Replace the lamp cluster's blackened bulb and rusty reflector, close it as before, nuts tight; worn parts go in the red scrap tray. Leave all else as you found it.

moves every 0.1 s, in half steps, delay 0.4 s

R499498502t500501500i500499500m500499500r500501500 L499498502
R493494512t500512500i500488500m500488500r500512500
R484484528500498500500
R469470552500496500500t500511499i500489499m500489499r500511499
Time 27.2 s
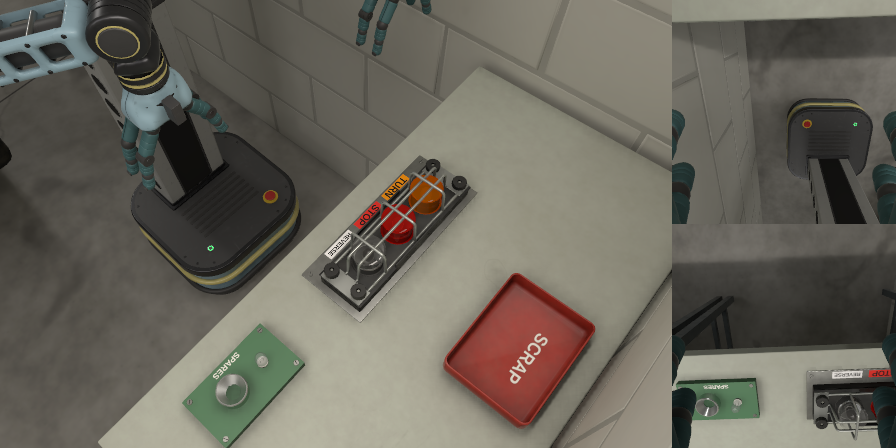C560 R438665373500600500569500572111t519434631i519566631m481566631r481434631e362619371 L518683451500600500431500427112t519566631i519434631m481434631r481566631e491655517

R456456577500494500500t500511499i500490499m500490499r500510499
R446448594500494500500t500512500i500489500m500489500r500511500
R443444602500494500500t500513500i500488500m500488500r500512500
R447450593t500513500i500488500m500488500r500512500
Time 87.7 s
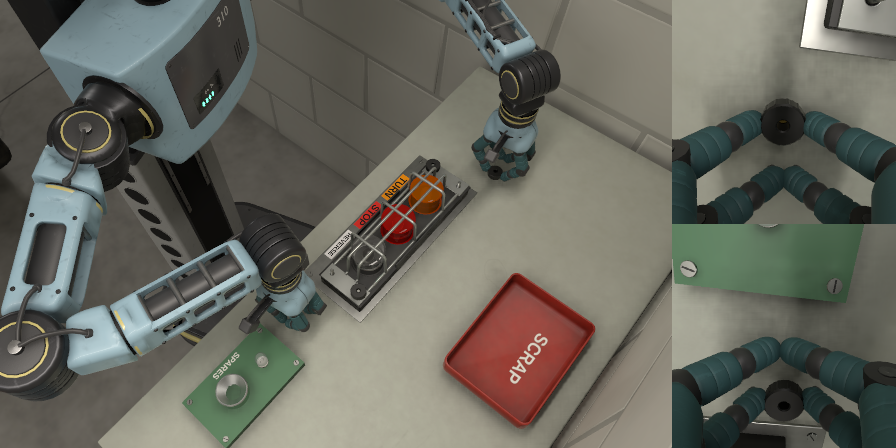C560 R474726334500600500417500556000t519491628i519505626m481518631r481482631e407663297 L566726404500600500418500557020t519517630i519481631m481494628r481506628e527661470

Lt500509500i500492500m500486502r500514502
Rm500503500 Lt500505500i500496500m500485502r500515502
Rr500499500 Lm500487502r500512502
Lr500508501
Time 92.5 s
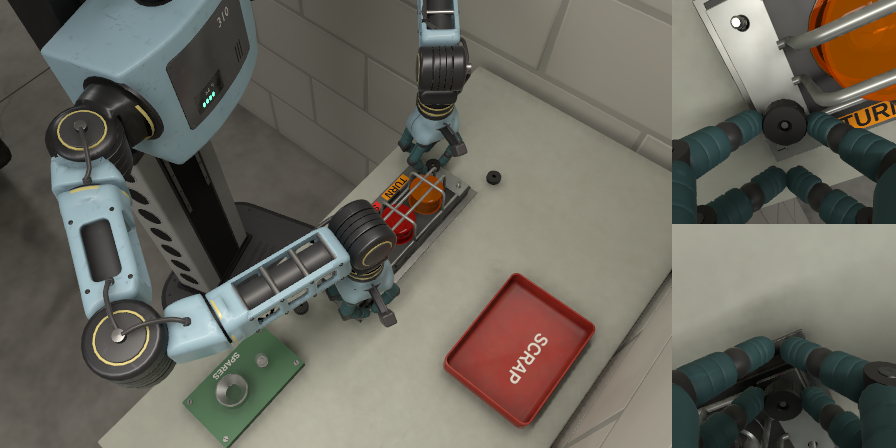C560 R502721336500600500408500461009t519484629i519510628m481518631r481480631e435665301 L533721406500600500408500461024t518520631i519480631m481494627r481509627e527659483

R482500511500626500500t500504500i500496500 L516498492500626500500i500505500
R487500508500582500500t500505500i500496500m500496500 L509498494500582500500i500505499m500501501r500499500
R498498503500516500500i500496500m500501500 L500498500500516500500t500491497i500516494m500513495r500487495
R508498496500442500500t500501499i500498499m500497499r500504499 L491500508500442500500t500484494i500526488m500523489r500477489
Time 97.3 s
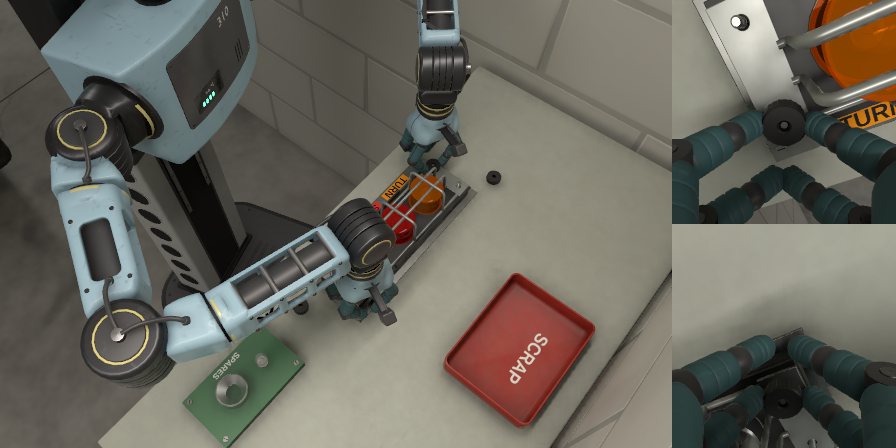C560 R502721337500600500410500457009t519486631i519512630m481518632r481481632e434665301 L533721406500600500410500457019t519517630i519483631m481494627r481505627e527659482

R497500500500502500500m500503498 L499498502500502500500t500501500i500499500m500499500r500501500
R491500498500544500500m500503498r500500498 L505498504500544500500t500503500i500497500m500497500r500503500
R482498497500594500500 L514498505500594500500t500504500i500496500m500496500r500504500
R476498499500632500500m500502500r500500499 L519498504500632500500
R473498503500648500500t500506500i500494500m500497501 L523498499500648500500t500496501i500506500m500494503r500507503e501496496
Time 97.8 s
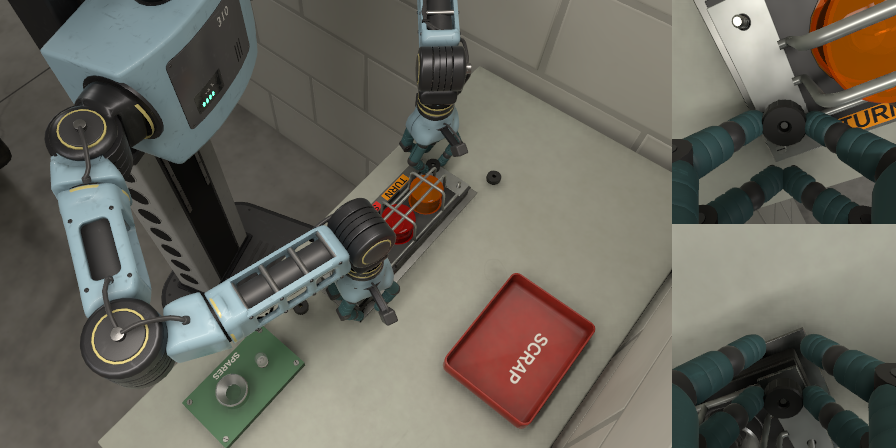C560 R503721337500600500410500456022t519481631i519519631m481519632r481480632e435665301 L533721406500600500410500456020t519518630i519482631m481494628r481505628e527659482

R475500507500650500500r500499501 L521498495500650500500t500496500i500506499e502494491
R478500509500642500500t500506500i500494500m500496501r500498501 L519498491500642500500t500496501i500506500e502494484
R486500509500604500500m500495500 L513500492500604500500t500498499i500504498m500501500r500499500e501498488
R492498507500554500500t500504498i500495498m500495498r500505499 L507500498500554500500t500494497i500510496m500507497r500493497e501498496
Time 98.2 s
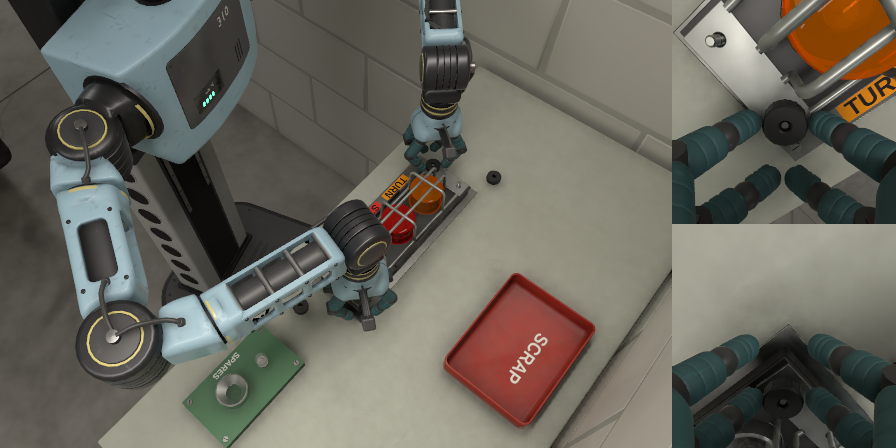C560 R501721336500600500401500484027t519478631i519522631m481522630r481479630e433665301 L534721406500600500401500484027t519522631i519479631m481491628r481508628e527659482

R503498500500478500500t500506497i500490496m500490496r500511497e504502501 L496500505500476500500t500490496i500515494m500513495r500487495
R512498494500412500500t500508496i500486494m500485494r500515495 L487498511498412499500i500516494
R520498493500368500500i500489495 L480498510498368499500m500508497
R522498497500350500500 L476498509498352499500
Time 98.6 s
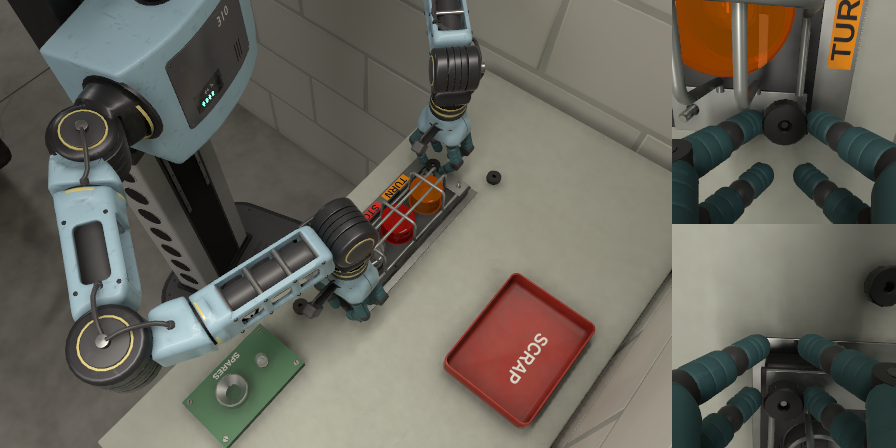C560 R497721337500600500426500567014t519485631i519516631m481519632r481478631e430665300 L538721405500600500426500567023t519520632i519481632m481486631r481514630e527658481

R523498502500350500500t500500501i500501500m500490496r500508497 L475498504500350500500
R521498505500358500500t500496502i500506502m500495498r500503499e522492507 L476498499500358500500t500493498i500511496m500504498r500496498e501502498
R515498506498396499500t500494502i500508503m500498499r500502500 L481498499500396500500t500498499i500504499m500501499r500498499
R506496505498446499500t500491502i500512503m500502500r500499500 L490498500500446500500t500501500i500499500m500499500r500501500
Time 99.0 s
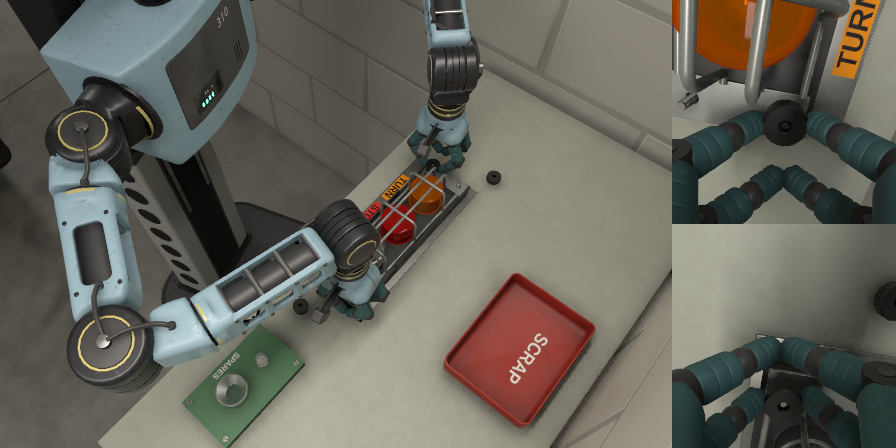C560 R498721336500600500409500541000t519492628i519505627m481518631r481481630e431666300 L537721406500600500409500541020t519519630i519482631m481494628r481506628e527658482

R494498501500522500500t500490502i500513503m500504501r500498501 L503498502500522500500t500503500i500497500m500497500r500503500
R484498498501588498500t500492501m500504500 L512498504500588500500t500504500i500496500m500496500r500504500
R476500499501632498500r500498500 L519498504499632502500m500497500
R473500503500650500500t500505500i500496500m500495500r500505500 L522500501499648502500t500496500i500505500m500494503r500506503e501496496
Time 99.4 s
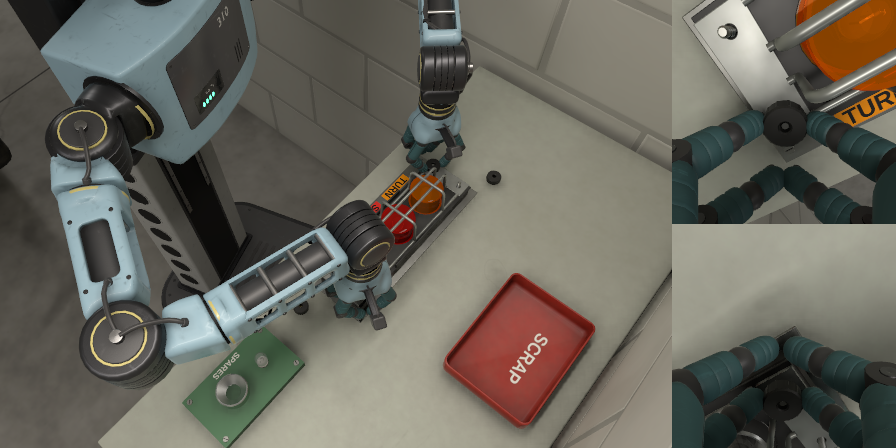C560 R502721336500600500407500464004t519488630i519509628m481518631r481480631e434665301 L534721406500600500407500464021t519519630i519482631m481493628r481506628e527659482

R475498507500650500500t500505500m500495500 L521500495500650500500t500496500i500505500e502492491
R478498509500642500500t500505500m500495500 L519500491500642500500i500505500
R486500509500604500500t500501499i500498499m500498499r500503499 L513498492500604500500t500499500i500503499m500500501r500500501
R492500507502554501500t500504498i500495498m500493497r500508497 L505498496500554500500t500496499i500508497m500507498r500494498
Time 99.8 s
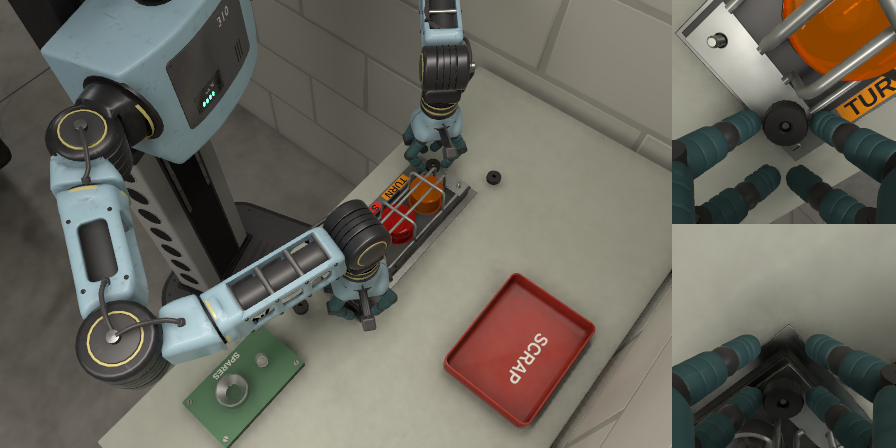C560 R501721336500600500400500494026t519478631i519521631m481522631r481478631e433665301 L535721406500600500400500494029t519523631i519478631m481490628r481510628e527659482

R503498500502476501500t500507497i500490496m500487495r500513495 L495498504498478499500t500492497i500514495m500512495r500488495
R509498494500412500500t500507497i500488495m500485494r500515494e510492503 L487498511498412499500t500491497i500515495m500512495r500488495
R518498493500368500500m500485495e513490502 L479498512500368500500t500490497i500515494m500509496r500491496
R521498495498352499500i500496498r500514495e521490505 L476498509500352500500
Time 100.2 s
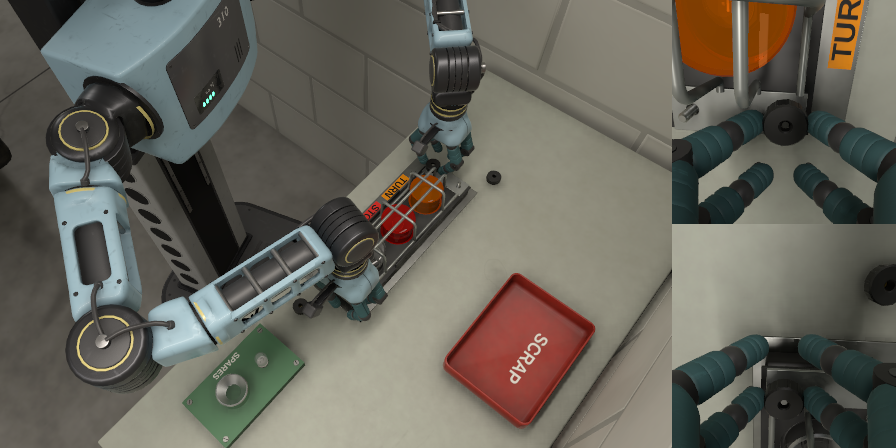C560 R497721337501600500426501567016t519484631i519516631m481519631r481481632e430666300 L538721405500600500426500567023t519520631i519481632m481486631r481514631e527658481

R522498501498350499500t500501500i500499500 L475498504500350500500
R520498503498358499500m500486495 L476498499500358500500t500493498i500511496m500505498r500495498e500502500
R514498505500396500500t500497501i500503501m500490496r500510496 L481498499500396500500t500498499i500504499m500502499r500498499e501496496
R505498504500446500500t500491502i500511503m500498499r500502499 L488498499500446500500t500501500i500499500m500499500r500501500e501496496
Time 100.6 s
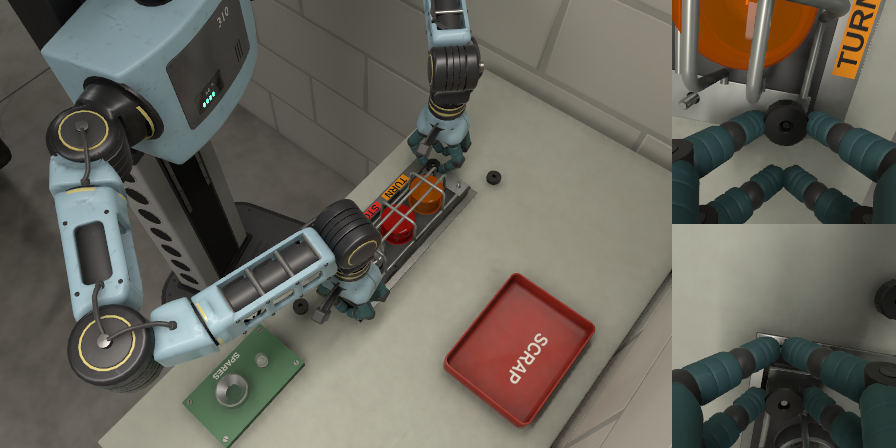C560 R498721337500600500409500541000t519491628i519505626m481518631r481482631e431665300 L537721406500600500409500541020t519519630i519483631m481494628r481506628e527659482

R493498500500522500500t500488503i500516504m500504500r500497500 L502498501500522500500t500503500i500497500m500497500r500503500
R484498498500588500500t500490502r500496500 L512498504500588500500t500504500i500496500m500496500r500504500
R476498499500632500500i500509502m500504500 L519498504500632500500t500503500
R475498504500648500500t500504500i500497501m500496500r500499500 L522500501500648500500t500497501i500505500m500494503r500506503e501496496
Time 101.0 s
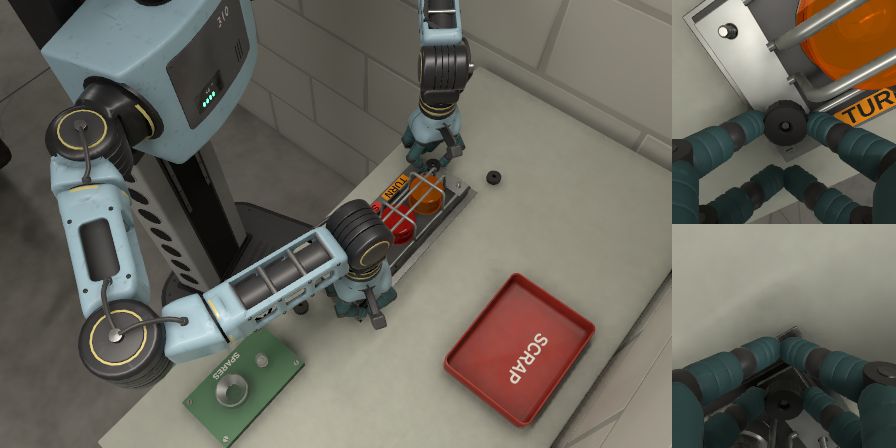C560 R502721336500600500407500464000t519490628i519506627m481518631r481482631e434665301 L534721406500600500407500464021t518519630i519482631m481494628r481506628e527659483

R475500507500650500500t500504500i500496500m500496500 L521500495500650500500t500496501e502494491
R478500509500642500500t500504500 L520500493500642500500t500496500e502494484
R486500509500604500500i500499500m500501500 L513498492500604500500t500499500i500502499
R492498507500552500500t500502500i500496499m500495499r500505499 L505498496500554500500t500496498i500508497m500505498r500495498
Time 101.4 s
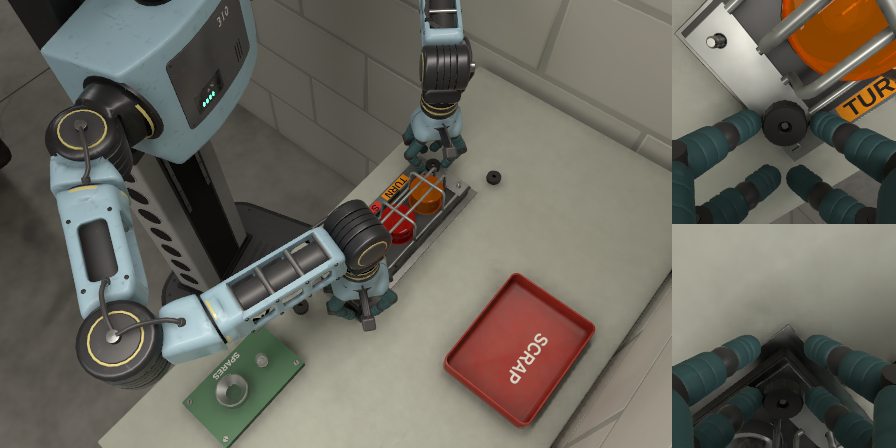C560 R501721336500600500400500494026t519478631i519520631m481522631r481478631e433665301 L535721406500600500400500494028t518523630i519478631m481490628r481510628e527659483

R503498500500476500500t500505498i500491497m500490497r500511497 L495500504500478500500t500492497i500513495m500511496r500489496
R512498494500412500500t500508497i500487495m500485495r500515495 L487498511500412500500t500490497i500516494m500514495r500487495
R518498493500370500500 L479498512500368500500t500491497m500510496e499502512
R521498495500352500500t500503499 L476498509500352500500t500490497i500516494m500507497e499500512
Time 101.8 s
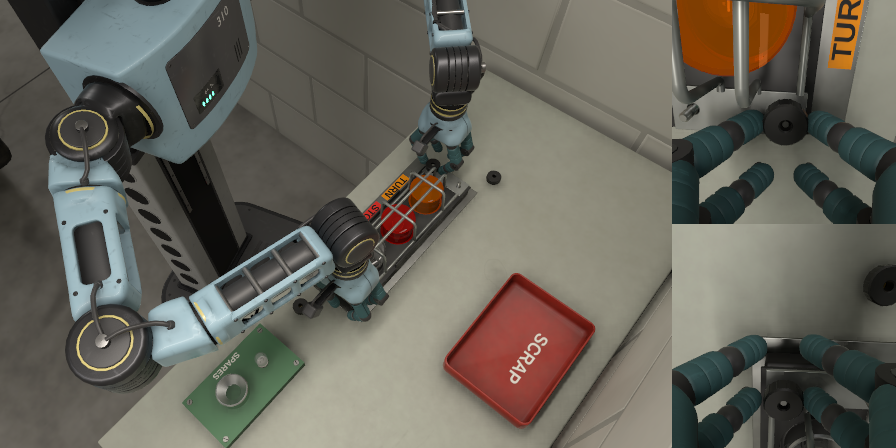C560 R497721337500600500426500567018t519483631i519517631m481520631r481478631e430665300 L538721405500600500426500567023t518520631i519481632m481486631r481514631e527658481

R522498501498350499500 L475498504500350500500e499502504
R522498504498358499500i500499500 L476498499500358500500t500493498i500512496m500505498r500495498e500502500
R515498506498396499500t500497501i500503502m500491497r500508498 L481498499500396500500t500498499i500504499m500502499r500498499
R506498505500446500500t500492502i500511504m500499499r500502500 L490498500500446500500t500501500i500499500m500499500r500501500
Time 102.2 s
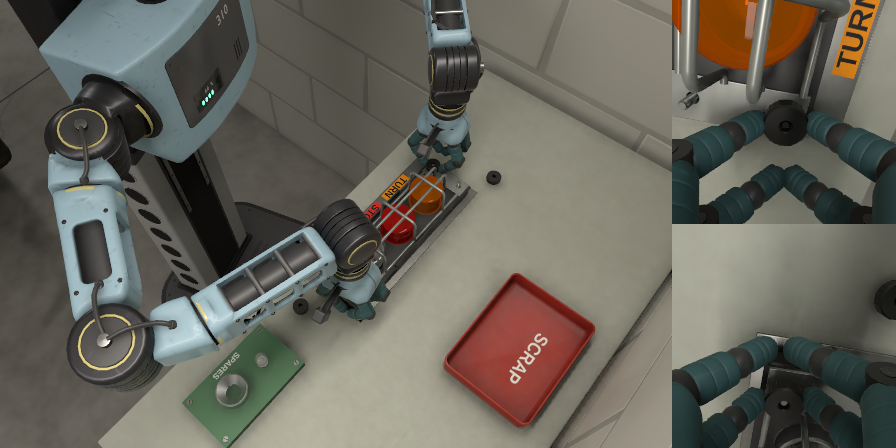C560 R498721337500600500409500541000t519490628i519506627m481518631r481481630e431665300 L537721406500600500409500541020t518519631i519483631m481494628r481506628e527659482

R494498501500522500500t500488503i500516504m500504500r500497501 L502498501500522500500t500503500i500497500m500497500r500503500
R484498498501588498500i500514503m500504500r500497500 L512498504500588500500t500504500i500496500m500496500r500504500
R476498499500632500500m500504500r500497500e479498492 L519500504500632500500
R473498503500648500500t500505500i500497500m500496500r500504500 L522500501500648500500t500496501i500505500m500493503r500506503
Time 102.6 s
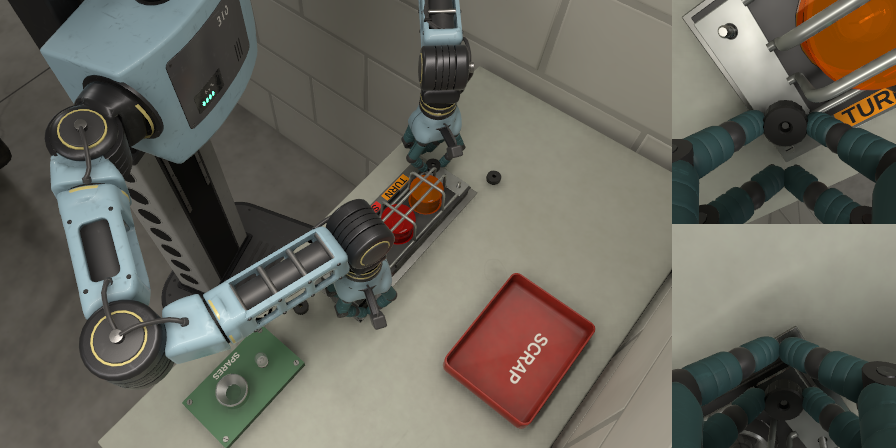C560 R502721336500600500407500464000t519490628i519505627m481518631r481481630e434665301 L534721406500600500407500464021t518519631i519482631m481494628r481507628e527659482

R475500507500650500500t500505500i500496500m500496500r500504500 L521500495498650499500t500496501e502492491
R478500509500642500500t500505500i500495500m500496500r500504500 L520498493498642499500t500495500m500496502
R484500508500602500500t500501500i500500501m500499500r500501500 L512498494500602500500t500498499i500504499m500501500r500499500
Rt500503498i500496498m500494498r500506498 L505498496500556500500t500494497i500509496m500508497r500493497
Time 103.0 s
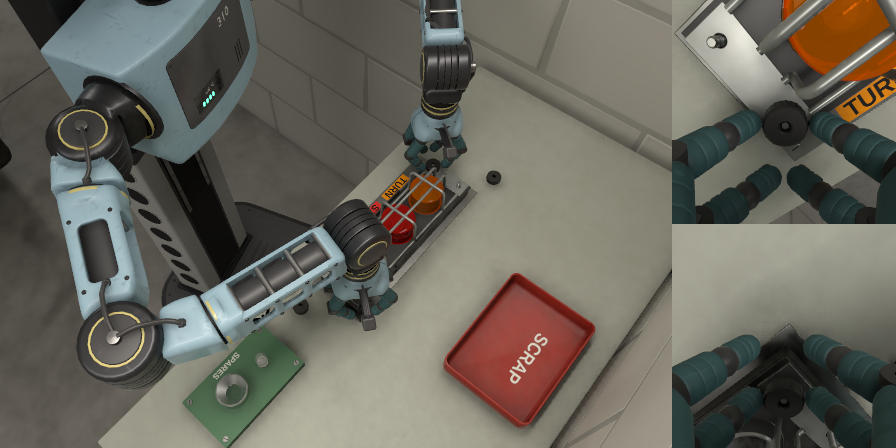C560 R501721336500600500400500494025t519478631i519520631m481522631r481478631e433665301 L535721406500600500400500494028t518523631i519478631m481490628r481510628e527659482

Rt500506497i500491496m500489496r500511496 Lt500491497i500514494m500513495r500488495
Rt500508497i500487495m500485495r500515495 Lt500490497i500516494m500513495r500488495
Rr500514495 Li500516494
Ri500495498m500486495
